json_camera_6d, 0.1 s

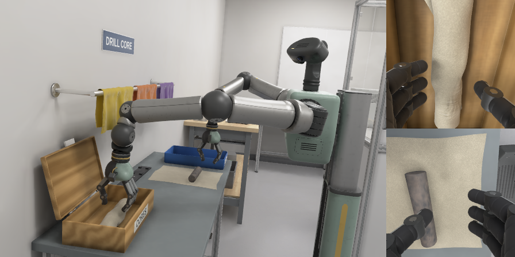R 81 153 1702, -7 98 17, 98 11 -19, 44, tips 0 -32 145, 23 30 147, 0 30 147, -23 30 146. L -258 248 1133, -14 97 17, -98 -16 11, 58, tips 0 39 144, 23 -37 147, 0 -37 147, -23 -38 146. Base. Camera 534, 7 -98 -17
{"right": {"position": [0.081, 0.153, 1.702], "rotation": [0.206, -0.156, 0.966, 0.976, 0.108, -0.191], "gripper": 0.044, "thumb": [0.000, -0.032, 0.145], "index": [0.023, 0.030, 0.147], "middle": [0.000, 0.030, 0.147], "ring": [-0.023, 0.030, 0.146]}, "left": {"position": [-0.258, 0.248, 1.133], "rotation": [-0.130, 0.156, -0.979, -0.982, -0.158, 0.105], "gripper": 0.058, "thumb": [0.000, 0.039, 0.144], "index": [0.023, -0.037, 0.147], "middle": [0.000, -0.037, 0.147], "ring": [-0.023, -0.038, 0.146]}, "base": [0.000, 0.000, 0.000]}

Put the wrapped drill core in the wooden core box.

{"right": {"position": [0.081, 0.153, 1.702], "rotation": [0.206, -0.156, 0.966, 0.976, 0.108, -0.191], "gripper": 0.044, "thumb": [0.000, -0.032, 0.145], "index": [0.023, 0.030, 0.146], "middle": [0.000, 0.030, 0.146], "ring": [-0.023, 0.030, 0.146]}, "left": {"position": [-0.258, 0.247, 1.135], "rotation": [-0.130, 0.156, -0.979, -0.982, -0.158, 0.105], "gripper": 0.058, "thumb": [0.000, 0.038, 0.144], "index": [0.023, -0.037, 0.147], "middle": [0.000, -0.037, 0.147], "ring": [-0.023, -0.038, 0.146]}, "base": [0.000, 0.000, 0.000]}
